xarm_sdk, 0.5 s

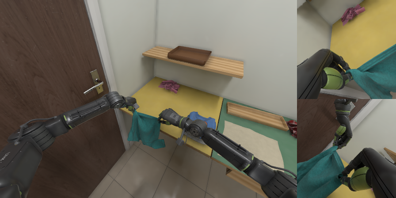R 528 -30 97, 41 41 -81, 45 69 57, 0, tips 13 37 125, 17 51 126, 6 45 63, -10 43 56, -22 42 51. L 593 143 95, 8 -3 -100, -95 29 -9, 0, tips 18 -46 123, 21 -61 125, 3 -49 126, -13 -50 122, -28 -51 110. Base. Head 4 41. Camera 103 9 622, 76 5 -65, 7 -100 0
right.set_servo_cartesian([527.8, -30.5, 96.6, 144.8, 5.4, 143.2])
right.set_gripper_position(0)
right.move_thumb(13.3, 37.3, 124.8)
right.move_index(17.1, 51.3, 125.6)
right.move_middle(6.2, 45.2, 62.7)
right.move_ring(-10.0, 42.8, 55.9)
right.move_little(-21.8, 41.7, 51.0)
left.set_servo_cartesian([593.1, 142.8, 95.4, -175.1, -0.3, -107.0])
left.set_gripper_position(0)
left.move_thumb(18.3, -46.0, 123.0)
left.move_index(20.7, -61.3, 124.8)
left.move_middle(3.4, -49.3, 126.0)
left.move_ring(-12.9, -50.0, 122.1)
left.move_little(-27.7, -51.1, 109.5)
base.move(0.0, 0.0, 0.0)
head.move(4.0, 40.6)

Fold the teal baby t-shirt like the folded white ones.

right.set_servo_cartesian([530.3, -32.3, 94.2, 145.0, 5.3, 143.2])
right.move_thumb(16.7, 57.1, 117.4)
right.move_index(20.1, 31.0, 116.8)
right.move_middle(6.2, 45.2, 62.6)
right.move_ring(-10.1, 43.0, 55.7)
right.move_little(-21.1, 41.0, 51.1)
left.set_servo_cartesian([595.6, 142.4, 93.2, -175.4, -0.2, -107.0])
left.move_thumb(17.2, -59.0, 117.3)
left.move_index(20.2, -53.5, 122.3)
left.move_middle(4.4, -43.1, 122.8)
left.move_ring(-12.9, -50.1, 122.1)
left.move_little(-27.7, -51.7, 109.5)
base.move(111.4, -66.5, 0.1)
head.move(3.9, 40.7)
